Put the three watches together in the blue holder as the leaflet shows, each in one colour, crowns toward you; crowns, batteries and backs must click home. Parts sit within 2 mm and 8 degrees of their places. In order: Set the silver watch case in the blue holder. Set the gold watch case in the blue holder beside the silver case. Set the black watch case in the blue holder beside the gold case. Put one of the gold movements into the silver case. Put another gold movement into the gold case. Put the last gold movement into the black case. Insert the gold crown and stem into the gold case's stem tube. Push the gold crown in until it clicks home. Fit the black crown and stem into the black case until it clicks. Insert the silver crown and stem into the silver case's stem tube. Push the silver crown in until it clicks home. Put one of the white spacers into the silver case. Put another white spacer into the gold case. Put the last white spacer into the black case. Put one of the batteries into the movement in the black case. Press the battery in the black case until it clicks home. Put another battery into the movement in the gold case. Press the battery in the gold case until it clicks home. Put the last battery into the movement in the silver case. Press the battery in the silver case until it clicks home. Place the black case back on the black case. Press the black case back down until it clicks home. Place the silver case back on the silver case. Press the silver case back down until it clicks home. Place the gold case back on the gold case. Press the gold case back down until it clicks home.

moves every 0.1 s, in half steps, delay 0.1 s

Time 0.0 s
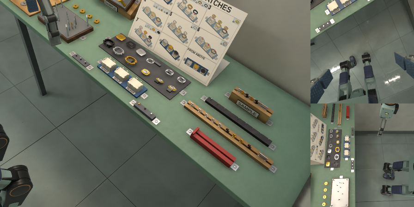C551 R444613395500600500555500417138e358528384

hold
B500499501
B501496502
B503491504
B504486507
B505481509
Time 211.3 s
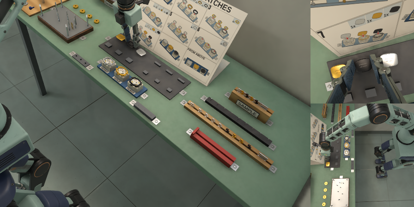C551 R498687484514598516574501432039e443570414

R503452469
R506452443
R508460422
R509470410
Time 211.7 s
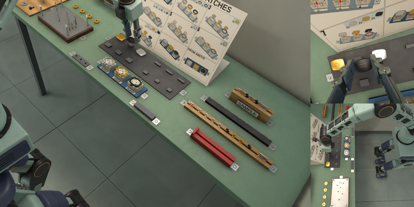C551 R498676474514598517574501432039e442558405

R509478407
R509486404
R510490405
R510496405499502501500
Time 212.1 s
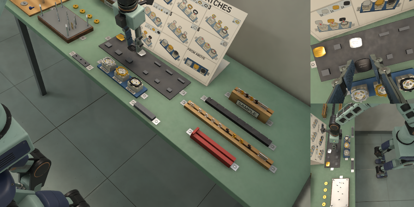C551 R500672456514598517574501432039e442550395

R509500404
R509506404
R509512410
R506518429
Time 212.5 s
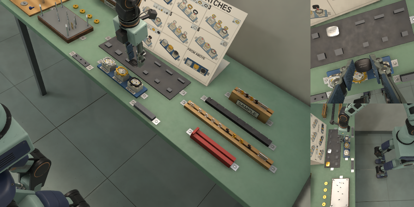C551 R503672436514598517573501432039e444544384

R503522452
R503518475
R501514490
hold
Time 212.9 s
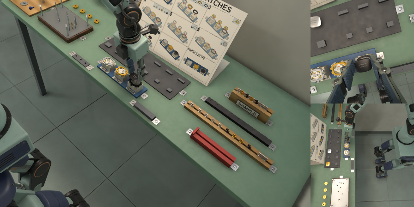C551 R504676424514598516573501432039e446543379

hold
hold
R503510500
R506518500499498501500
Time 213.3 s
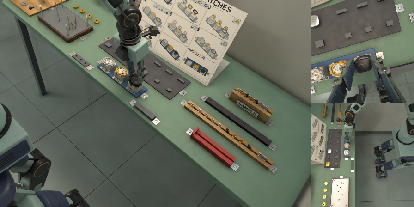C551 R504677424514598516573501432039e447543380

R504520501
R501512501500500500500
hold
R500502500500500500510
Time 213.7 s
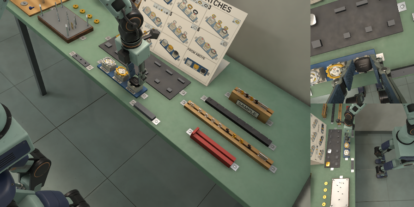C551 R505681424513598516574501432039e449545381

R500502500500500500506
hold
hold
hold
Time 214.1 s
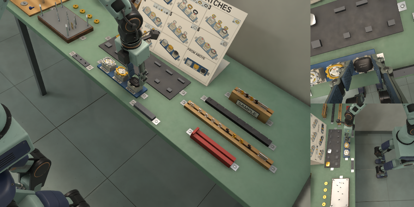C551 R505681424513598516574501432045e449545381

hold
R500496500
R500492500500500500469
R503494503
R504498504
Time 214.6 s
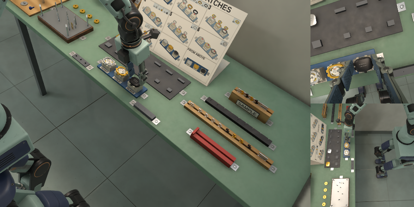C551 R505680424514598516574501432044e449545381

R503504503
R501506501
R500514500
R500518500
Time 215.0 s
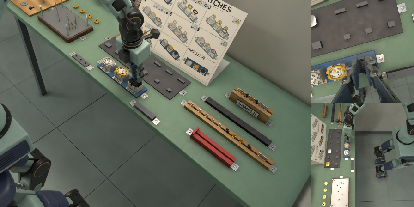C551 R505681425514598516574501432014e450545381

R499518499
hold
R499518499
hold
hold
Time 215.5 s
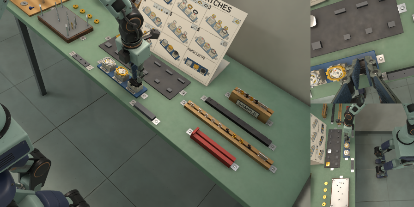C551 R505681425514598516574501432014e450546382

R499522499
R499526499
hold
hold
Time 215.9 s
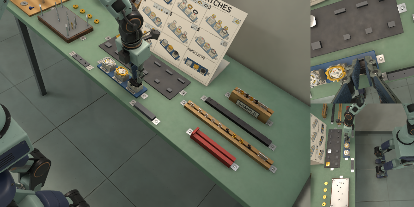C551 R505681425514598516574501432014e450546382

R500506500
R500490500
R499488499
R499488501500500500532
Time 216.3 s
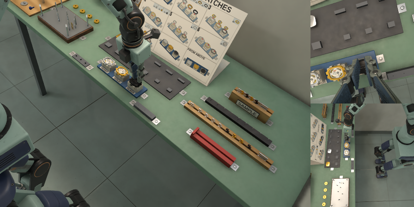C551 R506680425513598516574501432014e449545381

R503484520500502500500
R505474542501504499500
R505476565500506500500
R508486582500506500500
